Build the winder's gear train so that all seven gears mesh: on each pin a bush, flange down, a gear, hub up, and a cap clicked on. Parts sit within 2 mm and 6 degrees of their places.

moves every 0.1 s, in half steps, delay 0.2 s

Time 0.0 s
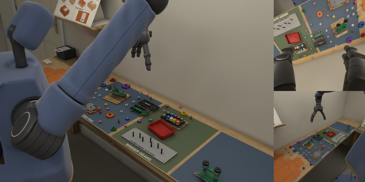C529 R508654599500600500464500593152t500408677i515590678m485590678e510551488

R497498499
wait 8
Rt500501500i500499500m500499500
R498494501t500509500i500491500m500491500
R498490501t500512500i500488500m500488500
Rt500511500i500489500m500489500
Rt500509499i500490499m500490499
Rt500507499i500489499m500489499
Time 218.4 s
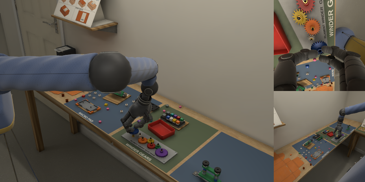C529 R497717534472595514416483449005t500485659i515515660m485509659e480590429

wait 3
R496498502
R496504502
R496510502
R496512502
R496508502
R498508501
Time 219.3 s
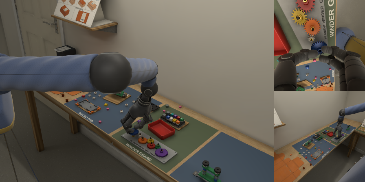C529 R497719534472595514416483449005t500485659i515515660m485509659e481591430

R498510501
R497512499
R497512499
R498512501
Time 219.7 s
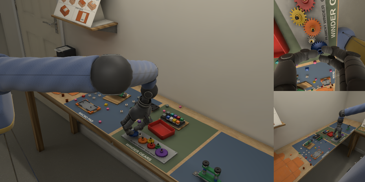C529 R497722534472595514416483449005t500485659i515515660m485509659e481593430

R498510501e504504507
hold
hold
hold
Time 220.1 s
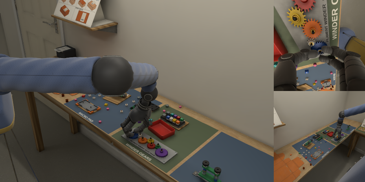C529 R497724534472595514416483449005t500485659i515515660m485509659e481593431

hold
hold
hold
R496496502
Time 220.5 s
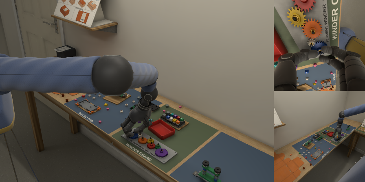C529 R497724534472595514416483449005t500485659i515515660m485509659e481593431

hold
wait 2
Rt500502499i500498499
Rt500501500i500499500
Rt500499500i500501500m500501500
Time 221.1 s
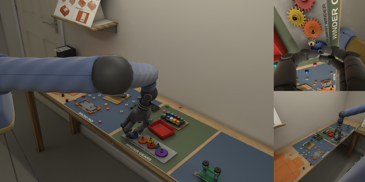C529 R497724534472595514416483449005t500485659i515515660m485509659e481593431

Rt500497500i500503500m500503500
Rt500496500i500504500m500504500
Rm500505500
Ri500501500m500506501
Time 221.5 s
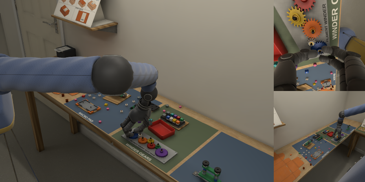C529 R497724534472595514416483449008t500483659i515517661m485511659e481593431

hold
hold
Ri500499499
R498490501m500501500
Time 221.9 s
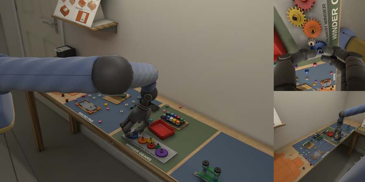C529 R497724534472595514416483449014t500481659i515519661m485517660e481593431

R498472501
R495458507498500496500t500499500i500501500m500503500
R487458522494500487500m500502500
R475470544489500479500
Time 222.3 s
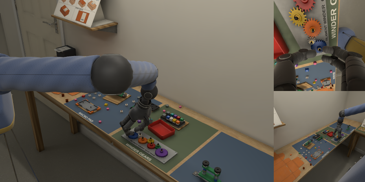C529 R497720535473595514415484449015t500480659i515518660m485518660e481591430

R462490575484500472500i500501500e522468589
R453508593483500470500e529474626
R454522588487500473500e527488625
R465530564490500480500
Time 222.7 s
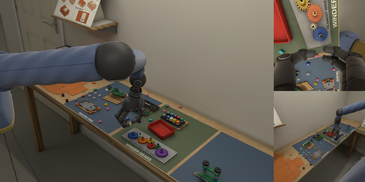C529 R490717548491599504413494450017t500480659i515519660m485519660e485585448

R481534534
R491532513500500496500
R496518500
hold
